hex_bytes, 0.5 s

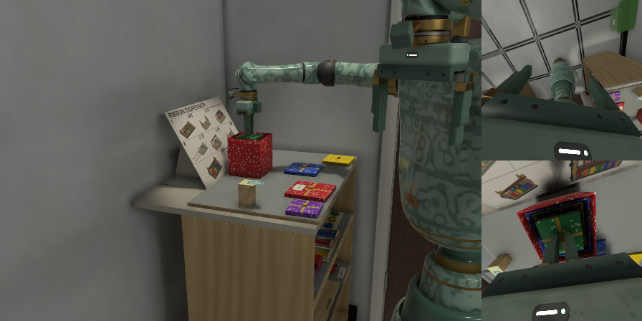R 22 333 1526, 0 100 0, 43 0 90, 12. L 251 134 604, 0 100 0, -60 0 80, 110. Base. Camera 502, -1 28 96, 100 3 0

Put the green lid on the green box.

7F78079CA800800800FFF800800800800800800000800800800
